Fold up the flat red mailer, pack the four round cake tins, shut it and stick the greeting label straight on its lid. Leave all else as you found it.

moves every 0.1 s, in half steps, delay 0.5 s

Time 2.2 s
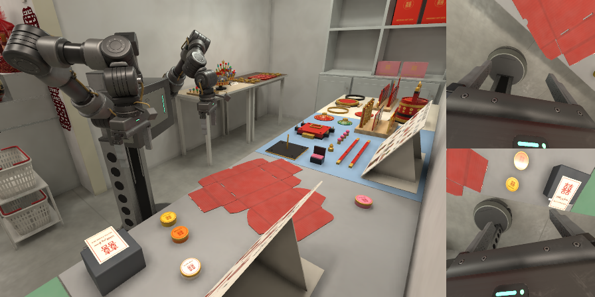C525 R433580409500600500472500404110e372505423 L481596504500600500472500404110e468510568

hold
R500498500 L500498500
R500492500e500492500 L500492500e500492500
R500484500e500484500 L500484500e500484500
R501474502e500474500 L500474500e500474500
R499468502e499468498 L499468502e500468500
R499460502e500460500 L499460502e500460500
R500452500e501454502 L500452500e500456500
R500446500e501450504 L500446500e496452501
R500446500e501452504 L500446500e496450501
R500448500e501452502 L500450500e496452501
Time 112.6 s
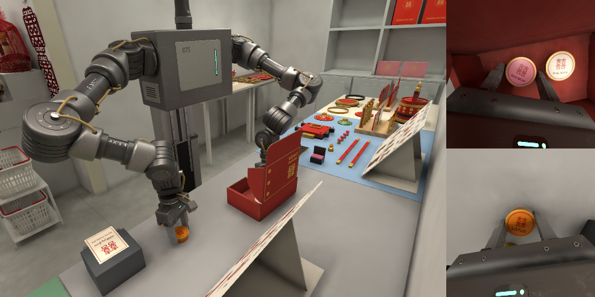C525 R460643393508600496459500409055e408543368 L542642442510596473407500464064e582552496

R559432543503492489500e547472488 L503446580491514513500
R579462556503492489500e576498490 L534468586497510511500
R587486560503492489500e593510496 L556482584502508508500
R588498564503492489500 L572488568505506509500
R585502562502494487500 L575484551504502513460
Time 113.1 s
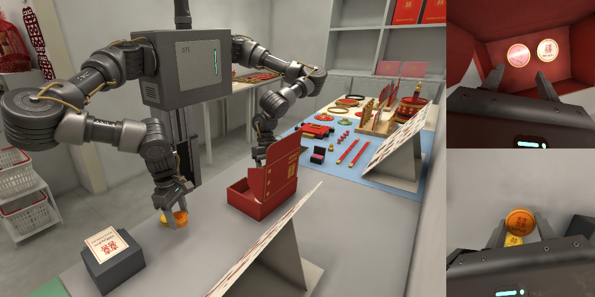C525 R463624395516599498463504407055e404533366 L538625451504594467405493470064e589544501

R583502563502494487500 L572478527502496522460
R578502560501494489500 L566474505503492530460
R565502550502494491500 L562472484503492537460
R549502533502496493500 L559472472501490539460
R526502517501498496500 L553472461501490537469
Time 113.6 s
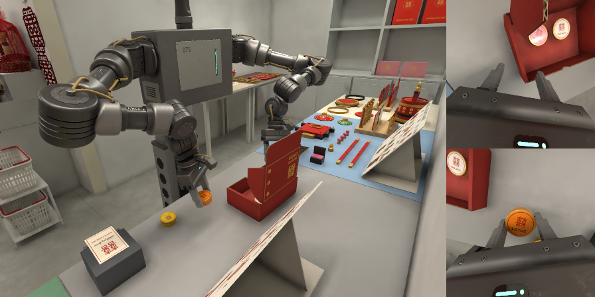C525 R484619410526597501470509405055e426535365 L552619470493594467404484475064e603539531

L545472455501490537500
L539476447501490537500
L535480444501490539500
L524482439501490537500
L510482436501490537500
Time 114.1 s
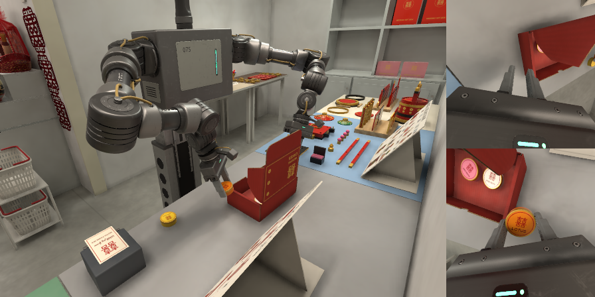C525 R498620421532595504474512404055e442540369 L567612467468589467415458468014e605534546

L490482436501490537500e489516443
L474482441501490537500e487518450
L464484450501490533500
L466488462502492529500
L477492480501496516500
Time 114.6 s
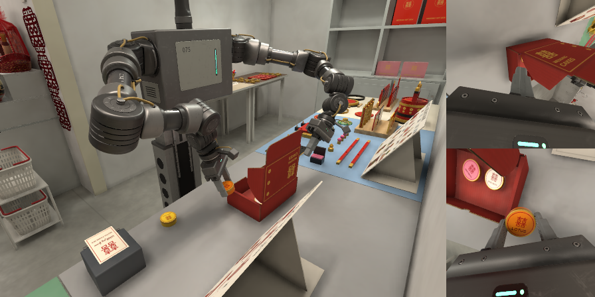C525 R498620421533595503474512404055e442540369 L575607452443574464437433461000e604536537

L489496493500498506500
L498500501
hold
hold
R522498518501500502500
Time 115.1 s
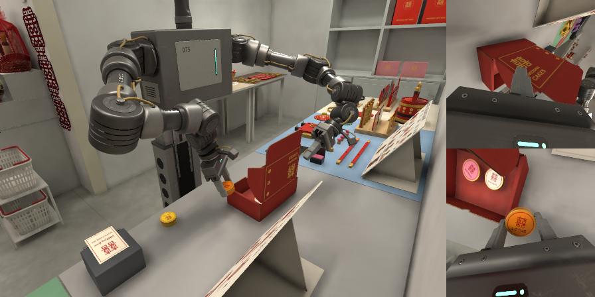C525 R498620421533594503474512404055e442540369 L568603441429558461459420457000e601541527

R545498541502502506500
R568498561503502510500e623488543
R577500571501504512500e633488555
R582500574501504512500e628490564
R582498574503504510500e613496573
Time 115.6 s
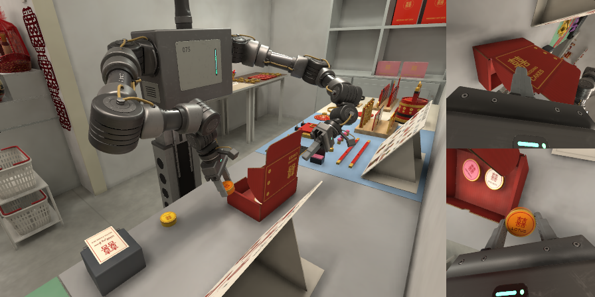C525 R499620422532595504474512404055e444540369 L567603441429558460459420457000e601542528

R580498572503504510500e604492578
R575502572501504510500
R571518571498508513500
R560536563494510514500e583506597
R540560542490512515500e564518590
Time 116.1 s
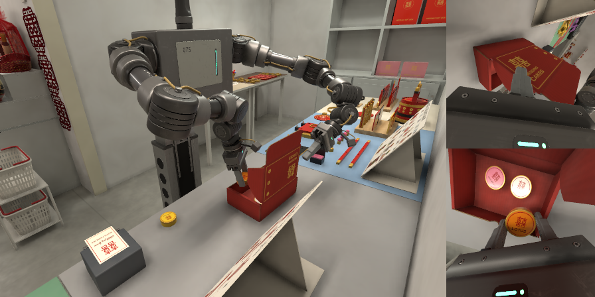C525 R518620439523597505470512405055e475538383 L568604441429558460459420457000e601542528

R519574522489514514500e541534574
R504572505492510509500
R502556499
R501538498
R502526499
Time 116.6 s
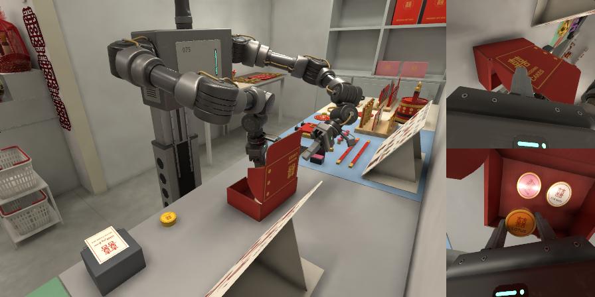C525 R534627455512599500463505407055e496539406 L568604441429558460459420457000e601542528

R500518500
R500514500500500500509
R499508498
hold
hold
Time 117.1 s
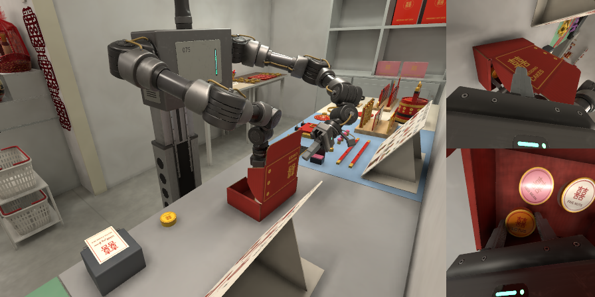C525 R535640455508600496458500409055e498547413 L568604441429558460459420457000e601542528

R500494500
R498470501
R496442501501498498500
R493420498505494494500e495448462
R488416489509490489500e481444443
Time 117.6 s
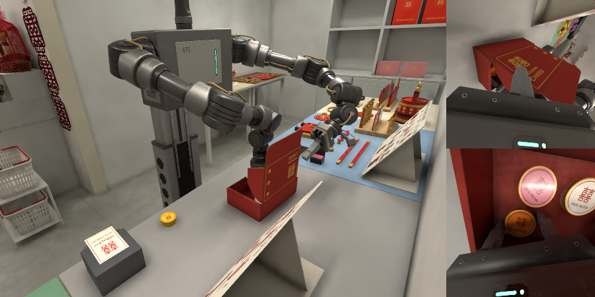C525 R535642455508600496459500409064e497549413 L568604441429558460459420457000e601542528

R472430469511488486500
R452452450510486485500
R436474438506490486500
R425486430500494487500
R421494430499496490500
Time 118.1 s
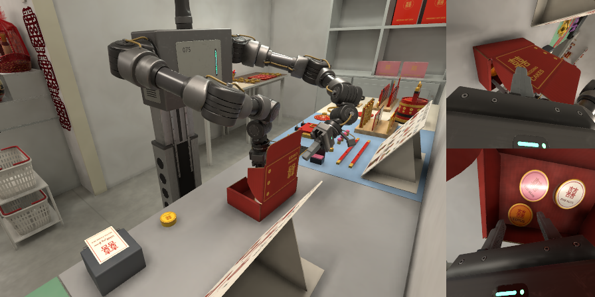C525 R534628455512599500462504408064e496539406 L568604441429558460459420457000e601542528

R419496430497496490520
R419498430497496490500e390500430
R417498431497496490500e381498437
R412500436498498492500e375502445
R407502446498498494500e372504456
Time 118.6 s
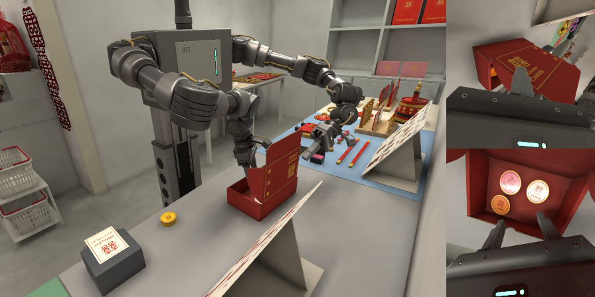C525 R519621440524597505470512405064e476537384 L568604441429558460459420457000e601542528

R402504456499502502500
R397504464497506511500
R394504473496510516500
R393506477496510516500
R390508480497510518500
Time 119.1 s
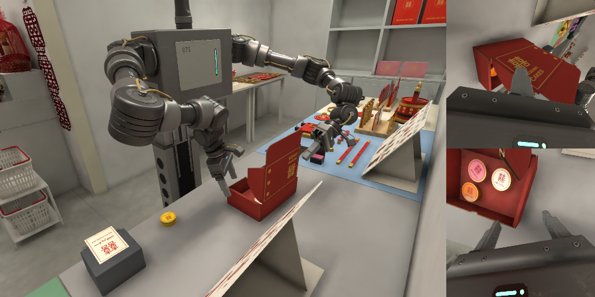C525 R497620423531595504474512404084e446537369 L568604441429558460459420457000e601542528

R387508479499510517500
R392506480498510515500
R399506482498510515500e434486501
R419506486498506513500e465464496
R443504490498504509500e496444493
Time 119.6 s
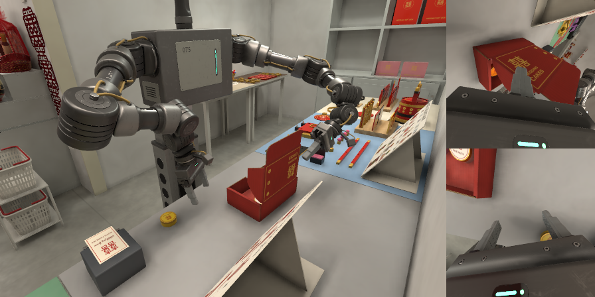C525 R470622416520598499466506406084e427536365 L568604441429558460459420457000e601542528

R469502495e508454493
R491500497499502502500e509480495
hold
hold
hold
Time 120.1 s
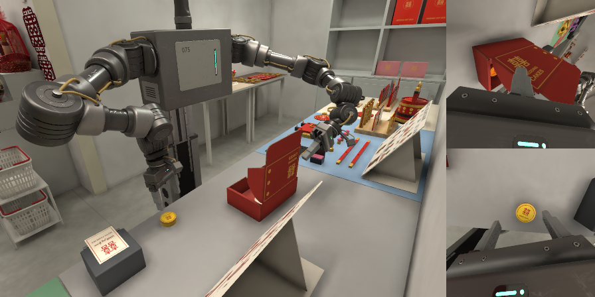C525 R447623412509600497459501409084e413529364 L567603441429558460459420457000e601542528

hold
R501524502500500500492e483532505
R501552502e472558510
R498574501
R501578498500500500500
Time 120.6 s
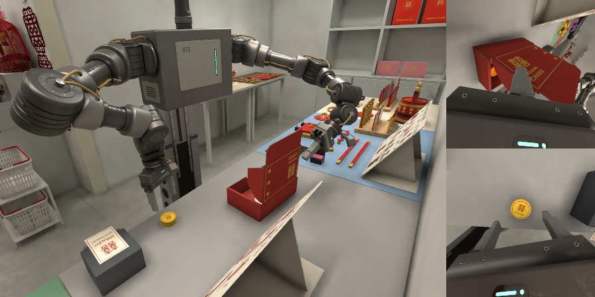C525 R446623411508600496459500409084e414527364 L567604441429558460459420457000e601542528

R503568497
R504550499
R502528499
hold
hold
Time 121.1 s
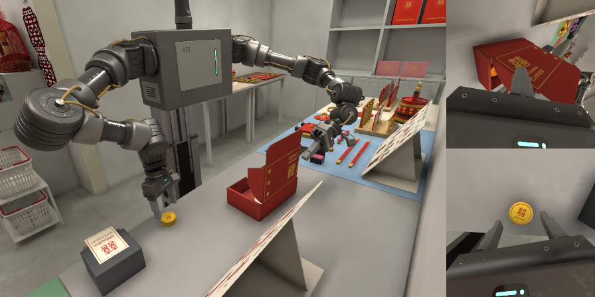C525 R446636411508600496459500409076e410538366 L567603441429558460459420457000e601542528

R500498500500500500477
hold
hold
hold
hold
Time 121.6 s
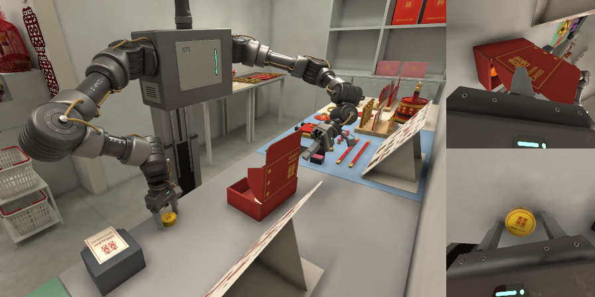C525 R447643411508600496459500409076e408543368 L568604441429558460459420457000e601542528

hold
R501496502
R501470502501498496497
R502438501502496493500
R509410502502494491500
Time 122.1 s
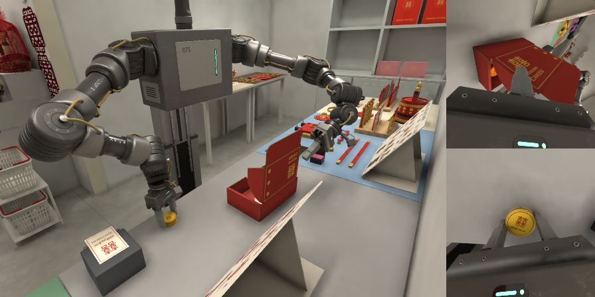C525 R447643411508600496459500409055e408543368 L568604441429558460459420457000e601542528

R522400504501494489500e506432484
R551414510501494489500e551440481
R582440515503492489500e599436483
R604468521503492489500e626452488
R613488521501492489500e621478500
R611500523503494489500e601500512
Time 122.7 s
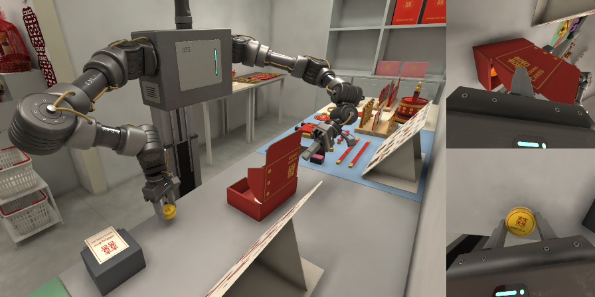C525 R448630411513599498462503408055e406533366 L567603441429558460459420457000e601542528

R611502523502494487500
R611504522502492487500
R604502519503492489500
R588502516502494491500
R562500513500496494500
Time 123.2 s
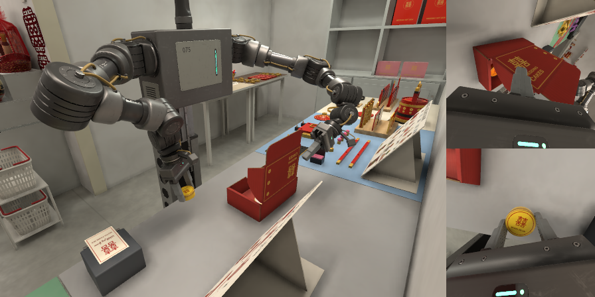C525 R470619416522597500468508406055e432524364 L568604441429558460459420457000e601541528

R533500507501498496500
R511498503
hold
hold
hold
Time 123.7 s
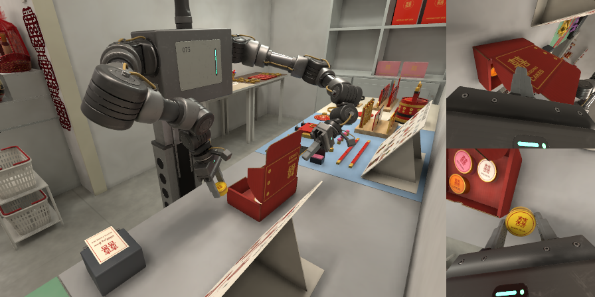C525 R495620421531595503474512404055e448527368 L568604441429558460459420457000e601542528

R520500517502502506500
R541500534501504512500e591480532
R563502550503506518500e622478554
R569508559502508520500e626484567
R563526558498512521500
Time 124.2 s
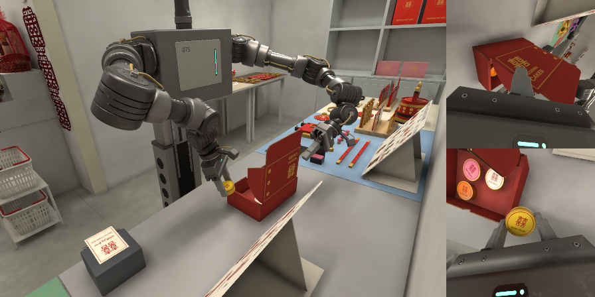C525 R498620421532595504475513404055e449527368 L568604441429558460459420457000e601542528

R548544548492516521500
R528564531491516519500
R513574515489512514500e540572551
R505564503493506506500e510568526
R502550499e498550513
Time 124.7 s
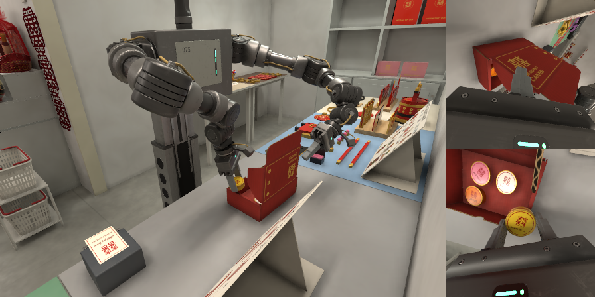C525 R511621431520598504469511406055e476524382 L568604441429558460459420457000e601542528

R502532499500500500500e495528504
R500522500
R502516499
R500514500500500500509e492520500
R500508500e492520500
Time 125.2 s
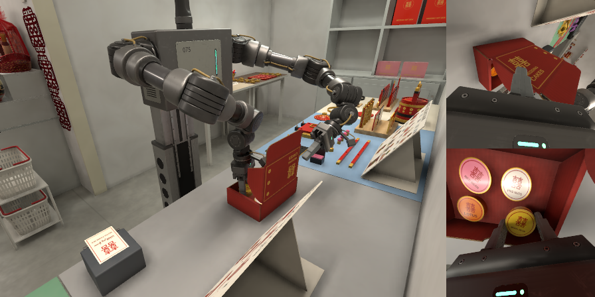C525 R516637437508600496459500409055e486538393 L568604441429558460459420457000e601542528

Re496508499
hold
R498494501
R496468501
R496440499499500498500
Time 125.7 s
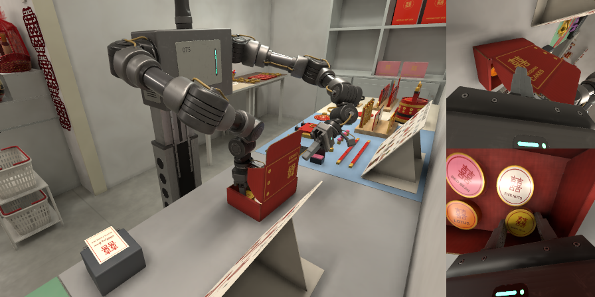C525 R517642437508600496459500409055e484543394 L568604441429558460459420457000e601542528

R494420495506494492500
R489416491511486486500
R471430471511484480500e425454428
R450448452506484477500e400466421
R434462438501488477500e374484420
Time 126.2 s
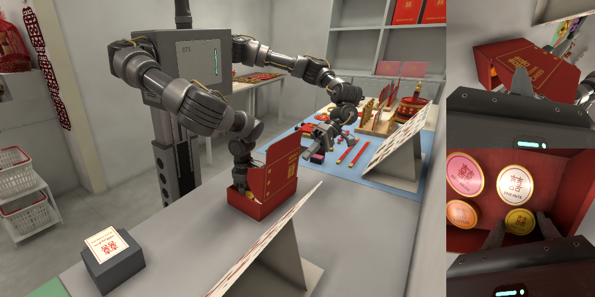C525 R516638437508600497459500409064e484539392 L568604441429558460459420457000e601542528

R431464435497488476500e362490428
R446452445495484476500e372478442
R469436459493476477460
R492424473492470479460
R504420480492466479460
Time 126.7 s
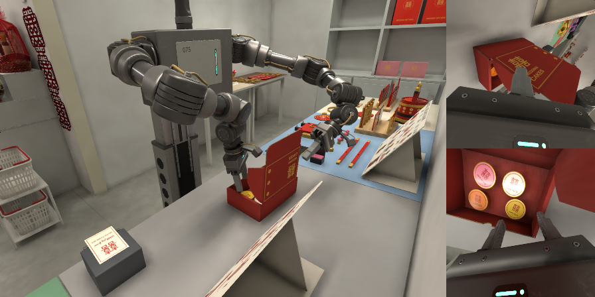C525 R509621430522597504470511405064e465529375 L568604441429558460459420457000e601542528

R513420486490464482460
R515422487490466482460
R522422489492466481471
R529426491492466481500
R539430492492466479500
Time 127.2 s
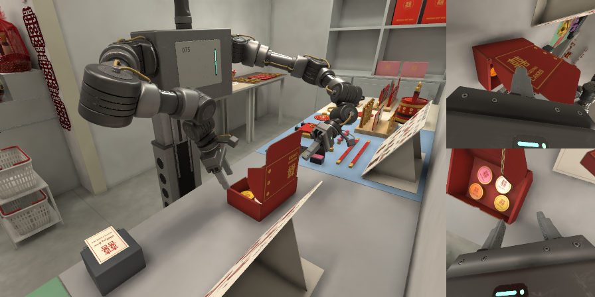C525 R500606419541591506491510401051e438521365 L568603441429558460459420457000e601542528

R549436496492466479500e481478499
R558442498492466481500e498480501
R565446500492466481500e513486502
R568452503492466479500e520494503
R568456505492466479500
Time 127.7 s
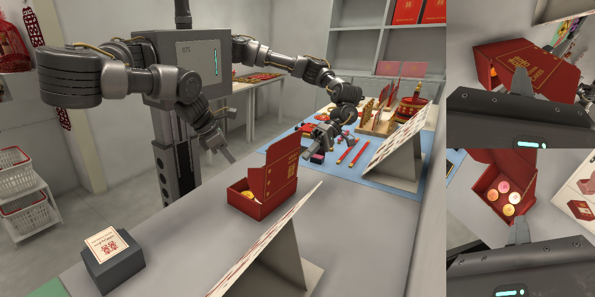C525 R505587416552584513522502403000e427513363 L567603441429558460459420457000e601542528

R568458505490466480500
R571464508490466480500
R577470519492468481500
R581482528494474485500
R581496543497484490500
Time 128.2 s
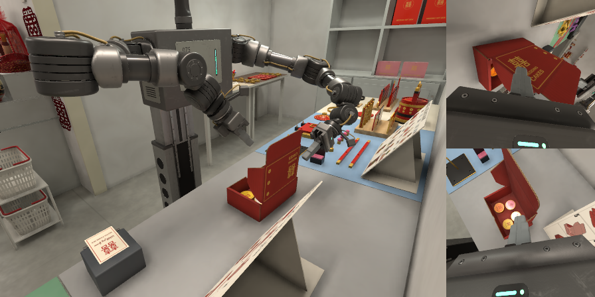C525 R521573416560576525549489414000e429510364 L568603441429558460459420457000e601541528

R579512554e591508525
R561518551
R543516539
R518510520
R504504507
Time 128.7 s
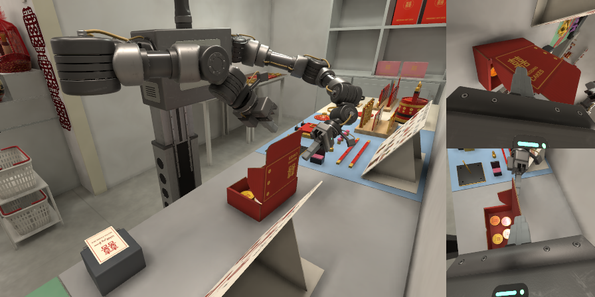C525 R540566420563569536567475431000e444511366 L568604441429558460459420457000e601541528

hold
hold
hold
R501512502 L487500483498498501500
R499522504 L470500463
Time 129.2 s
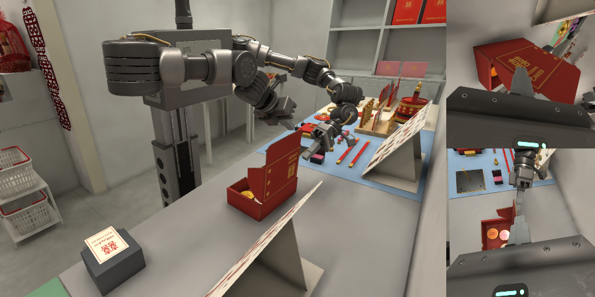C525 R551569430563568537568474431000e456513370 L568604441429558460459420457000e601542528

R495524506 L450500450
R492518507 L440500447
R483512513 L444500458
R472512527 L455498474
R459518539497500503500 L466500498
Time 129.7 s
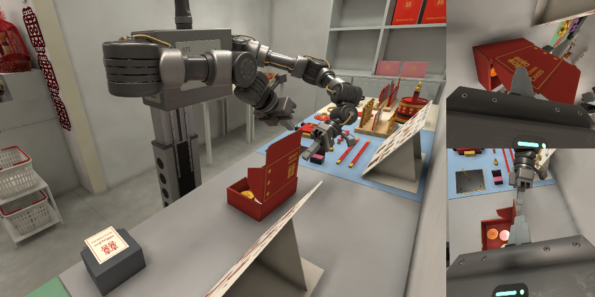C525 R551571430563568537568474431000e456515370 L566604439429557459460419457000e600543526

R453524547 L472500512
R460534541494502508500e516504506 L484500515
R470542532495502510500e523504508 L492500509
R476554524493502511500e529506512 L499502502
R479566521493502511500e530522516 L501506502
